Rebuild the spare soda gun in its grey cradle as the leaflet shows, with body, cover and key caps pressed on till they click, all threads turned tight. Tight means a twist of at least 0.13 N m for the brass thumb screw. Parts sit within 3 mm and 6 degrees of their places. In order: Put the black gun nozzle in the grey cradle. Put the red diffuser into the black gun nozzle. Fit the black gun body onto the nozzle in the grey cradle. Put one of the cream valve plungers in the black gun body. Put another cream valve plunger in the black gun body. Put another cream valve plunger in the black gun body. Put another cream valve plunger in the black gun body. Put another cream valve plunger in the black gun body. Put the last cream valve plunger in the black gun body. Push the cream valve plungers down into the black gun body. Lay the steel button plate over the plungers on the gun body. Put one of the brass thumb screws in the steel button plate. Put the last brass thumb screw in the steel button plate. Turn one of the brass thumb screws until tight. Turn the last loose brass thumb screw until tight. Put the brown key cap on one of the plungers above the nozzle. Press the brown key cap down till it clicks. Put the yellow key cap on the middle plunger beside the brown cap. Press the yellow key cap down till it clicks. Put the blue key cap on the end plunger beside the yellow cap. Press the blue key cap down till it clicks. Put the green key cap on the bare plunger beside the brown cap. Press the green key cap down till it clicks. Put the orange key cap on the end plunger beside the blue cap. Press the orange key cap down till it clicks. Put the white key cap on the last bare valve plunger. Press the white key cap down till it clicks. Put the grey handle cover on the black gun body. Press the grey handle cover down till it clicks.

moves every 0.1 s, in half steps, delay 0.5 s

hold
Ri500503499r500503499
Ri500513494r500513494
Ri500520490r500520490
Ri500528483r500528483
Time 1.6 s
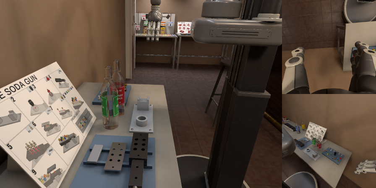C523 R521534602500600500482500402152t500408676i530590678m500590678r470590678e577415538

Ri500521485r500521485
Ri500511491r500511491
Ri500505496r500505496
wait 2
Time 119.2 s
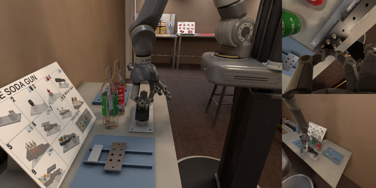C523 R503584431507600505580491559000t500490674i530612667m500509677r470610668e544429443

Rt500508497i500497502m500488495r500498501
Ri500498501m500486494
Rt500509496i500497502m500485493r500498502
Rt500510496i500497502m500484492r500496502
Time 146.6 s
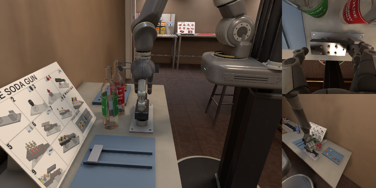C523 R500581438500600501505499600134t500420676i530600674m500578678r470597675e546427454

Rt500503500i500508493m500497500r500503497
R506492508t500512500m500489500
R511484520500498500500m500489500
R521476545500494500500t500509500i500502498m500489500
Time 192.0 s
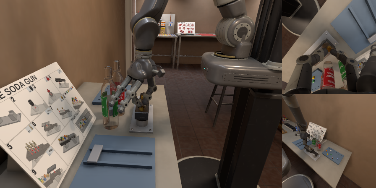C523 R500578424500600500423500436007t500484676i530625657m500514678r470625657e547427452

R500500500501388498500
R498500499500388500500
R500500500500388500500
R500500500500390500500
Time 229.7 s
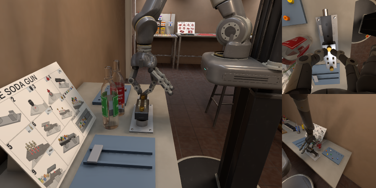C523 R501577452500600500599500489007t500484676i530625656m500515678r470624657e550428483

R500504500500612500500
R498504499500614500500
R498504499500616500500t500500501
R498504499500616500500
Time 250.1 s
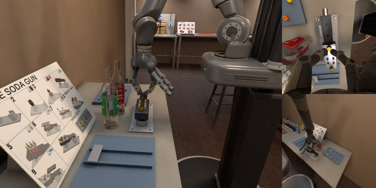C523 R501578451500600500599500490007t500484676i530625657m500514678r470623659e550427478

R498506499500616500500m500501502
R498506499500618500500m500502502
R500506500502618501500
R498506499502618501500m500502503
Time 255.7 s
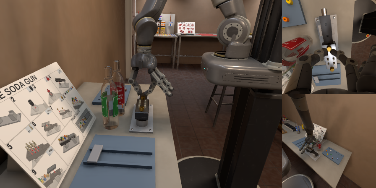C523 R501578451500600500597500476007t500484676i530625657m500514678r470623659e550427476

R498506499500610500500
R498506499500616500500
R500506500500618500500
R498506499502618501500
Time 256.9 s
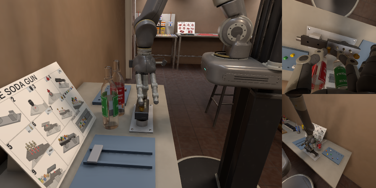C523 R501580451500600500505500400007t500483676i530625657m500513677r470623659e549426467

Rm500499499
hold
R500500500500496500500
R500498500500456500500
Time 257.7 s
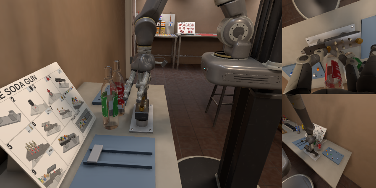C523 R501578451500600500463500407007t500484676i530625657m500514678r470623659e551425463

R500500500500386500500
R500500500500386500500
R500500500500386500500
R500504500500388500500
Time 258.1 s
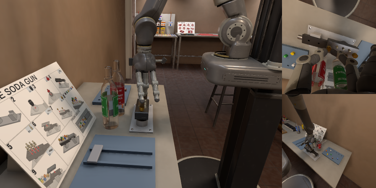C523 R501578451500600500530500405007t500484676i530625657m500514678r470623659e551425467

R500508500498392499500
R500512500498430499500
R500514500500482500500
R500510500500540500500
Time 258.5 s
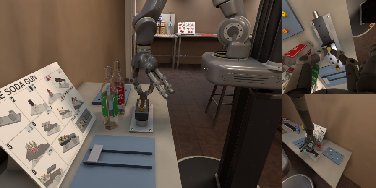C523 R501578451500600500593500464007t500484676i530625657m500514678r470623659e550426474

R498508499500588500500
R498506499500610500500m500501501
R498506499502616501500
R500506500502618501500
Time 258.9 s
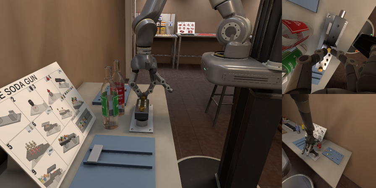C523 R501580451501600500597500526007t500484676i530625657m500514678r470623659e548429482

R500506500500618500500
R500506500500618500500
R499506502500616500500m500502502
R500506500500618500500
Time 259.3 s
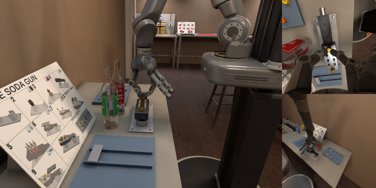C523 R501580451501600500593499463006t500484676i530625657m500514677r470623659e548428477

R500506500500614500500
R500498500500576500500
R500488500500532500500m500503502
R499488502
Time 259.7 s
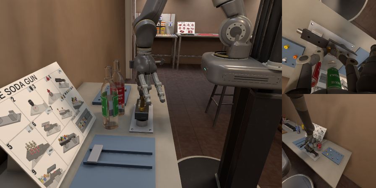C523 R501580451500600500529500404006t500483676i530625657m500513677r470623659e548426469

R500492500m500500499
R500498500m500499499
hold
R500500500500496500500
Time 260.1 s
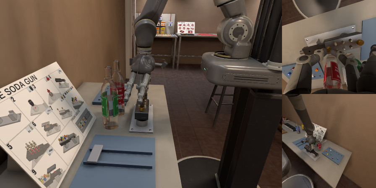C523 R501580451500600499464499407008t500483676i530625657m500515679r470623659e549425464

R500500500500460500500
R500500500500414500500
R500500500500390500500e498502520
R499498502500386500500
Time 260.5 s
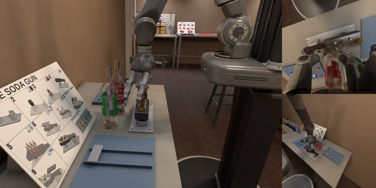C523 R501578451500600499462499407008t500484676i530625657m500515678r470623659e551425463

R500498500500386500500
R500500500499386502500
R500502500499386502500
R500502500500386500500
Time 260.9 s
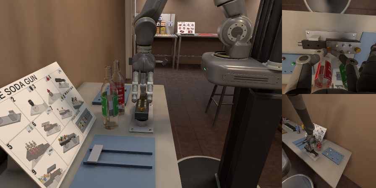C523 R501578451500600499506499400007t500484676i530625657m500515678r470623659e551425466

R500502500500388500500
R500506500500390500500
R500512500500426500500
R500516500500476500500
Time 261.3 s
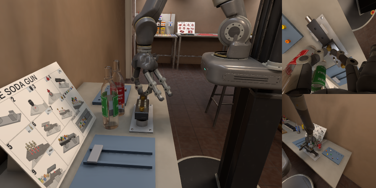C523 R501578451500600499582500442007t500484676i530625657m500515678r470623659e550426472

R500510500500534500500
R500506500500584500500
R500506500500610500500
R500506500500616500500
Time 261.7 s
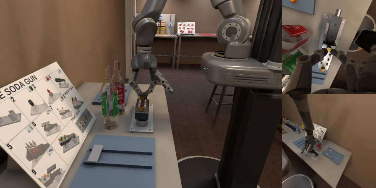C523 R501579451500600500598500522007t500484676i530625657m500515678r470623659e549428480

R500506500500618500500
R500504500500618500500m500500501
R500506500500618500500
R500506500501618498500
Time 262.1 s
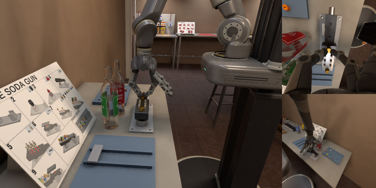C523 R501580451500600500600500497007t500484676i530625657m500514677r470623659e547429478

R502504501501616498500m500498500
R502502501500616500500
R502496499500582500500m500496499
R502486499500534500500m500495499
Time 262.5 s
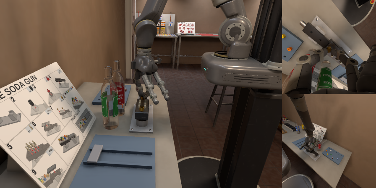C523 R501580451500600499551500414009t500483676i530625657m500515678r470623659e548427471

R502484501t500502500
R500492500500502500500m500499499
Rm500501500
hold
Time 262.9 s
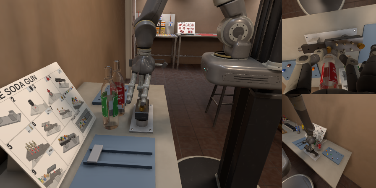C523 R501581451500600500470500405011t500482676i530625657m500517679r470623659e549426463

R502500501500498500500t500499500m500502500
R502500501500470500500t500491500m500510500
R499500502500430500500t500490500
R498500501500408500500
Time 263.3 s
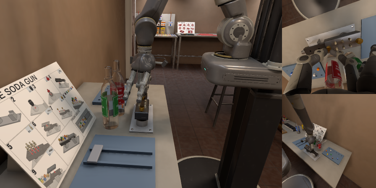C523 R501578451500600500462500407005t500484676i530625657m500513678r470623659e551424462

R500498500500404500500
R500498500500404500500
R500500500498404499500
R500500500498404499500
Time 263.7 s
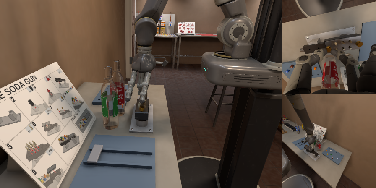C523 R501578451500600500471500404010t500482676i530625657m500516678r470623659e551425463

R500500500500404500500
R500500500500404500500
R498500499500404500500
R500500500500404500500
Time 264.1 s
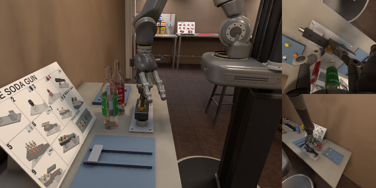C523 R501578451500600500543500410025t500474676i530625657m500523678r470623659e551425469

R500500500500406500500
R500504500500434500500
R500510500
R500516500500496500500e484510512
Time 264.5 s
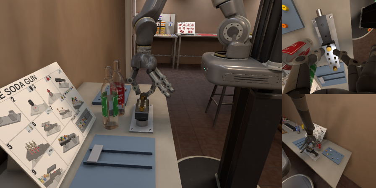C523 R501578451501600500596499473025t500474676i530625657m500523678r470623659e550427475

R500518500e481514516
R500516500e487512511
R500510500e493506502
hold
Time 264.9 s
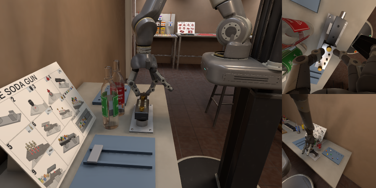C523 R501579451501600500596499530026t500474676i530625657m500523678r470623659e549429481

R500502500
hold
R500500500
hold
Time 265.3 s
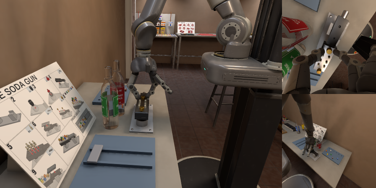C523 R501582451501600500595499530026t500474676i530625657m500523678r470623659e545431484

hold
R500500500500502500500t500503500m500498500r500502498
R501498502t500506500m500495500
R501498502500502500500m500495500
R500500500500504500500t500506500m500495500r500502498
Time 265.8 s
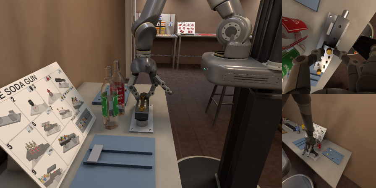C523 R501583451501600500595499530026t500474676i530625657m500523678r470623659e545432484

R500502500500504500500t500501500m500495500
R500500500500504500500t500505498i500499501m500492497
R500500500500506500500t500516493i500494505m500476489r500499500
R500500500500512500500t500527487i500493506m500462478r500496503
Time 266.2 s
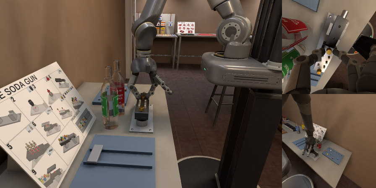C523 R501582452501600500596499529019t500478676i530625657m500520678r470622659e545431484

R500500500500528500500t500530485i500492506m500458475r500493505
R500498500500544500500i500492506m500458475r500494504
R500498500500550500500i500492506r500496503
R500498500500550500500i500492505
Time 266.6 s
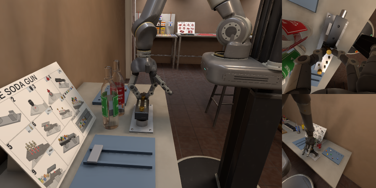C523 R501583452501600500597499526015t500479676i530625657m500518679r470622660e545431483

R500498500500552500500i500492505r500501499
R500498500500552500500i500492505
R500498500500552500500i500492505
R500498500500548500500i500492505
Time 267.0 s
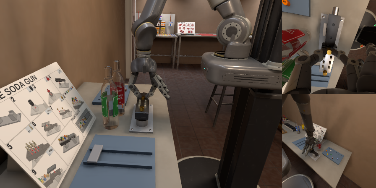C523 R501583452501600500600499501011t500482675i530614665m500517677r470608670e545431482

R500498500500528500500i500492504
hold
R500498500499502502500
hold
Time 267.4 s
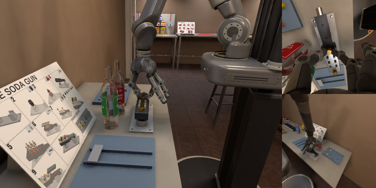C523 R501583452501600499592499462011t500482675i530605671m500517677r470604672e545430478

hold
Rt500522490i500499500m500467483r500504498
Rt500508497m500488495r500501499
Rt500499500i500501500m500501500r500499500
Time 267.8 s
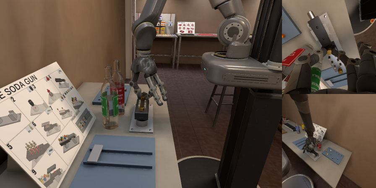C523 R501583452501600499584499446011t500482675i530596676m500517678r470603673e545429477

Rt500498500i500501500m500502500r500499501
Rt500497500m500502500r500496502
Rt500497500m500502500
Rt500497500i500503498r500501500
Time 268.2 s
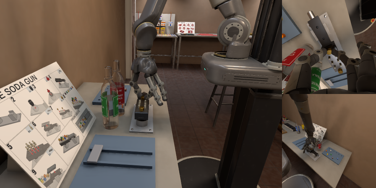C523 R501583452501600499584499446012t500482675i530595676m500517678r470605672e546429476

Ri500505497
Ri500516491m500501500r500514491
Rt500499500i500520488m500501500r500516488
Ri500519487r500512491
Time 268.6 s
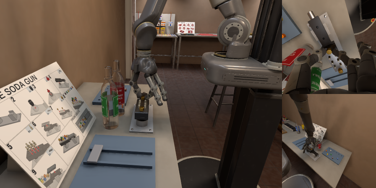C523 R501583452500600499584499446018t500479676i530596676m500520678r470601674e546429476

Ri500512491r500511492
Ri500508494r500508493
hold
Ri500502498r500503497
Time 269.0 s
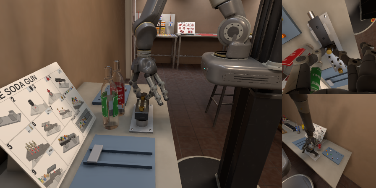C523 R501582451500600499584499446022t500476676i530607670m500522678r470609670e546429476

Rr500503497
Ri500503497r500503497
Rt500496500m500504500r500503497
R500496500t500495500m500505500r500503497
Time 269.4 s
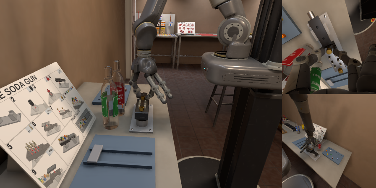C523 R501583452500600499584499446023t500476676i530624658m500522678r470622660e546429476

R500490500r500503497
R500482500r500506495
R501476502r500507494
R501472517500502500500r500508493
R502472536501506498500r500503497
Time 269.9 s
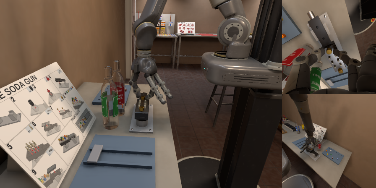C523 R501582451500600499584499446026t500474676i530622659m500524678r470619662e546429476

R500482560501516498500
R493494579498526499500
R486504579498530499500
R484508572499534498500
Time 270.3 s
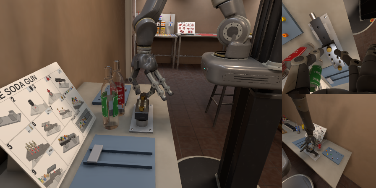C523 R501579452500600499584499446032t500471676i530622659m500527678r470622660e549427476

R481512567501534498500
R477516566500534500500
R476518564500534500500
R474518563500534500500
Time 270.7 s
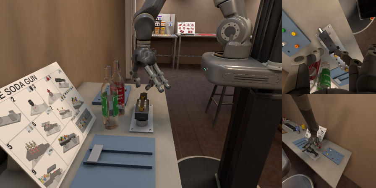C523 R500575466501600498575498434033t500471676i530622659m500527678r470624657e555425480

R472520563500534500500
R470520562500534500500
R471520560500534500500
R471522560498534499500
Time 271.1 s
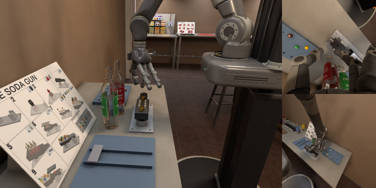C523 R496577480501600497558497418033t500471676i530622659m500527678r470625657e553428487

R469524560498534499500
R467524559500532500500
R464526563500530500500
R464528563500526500500
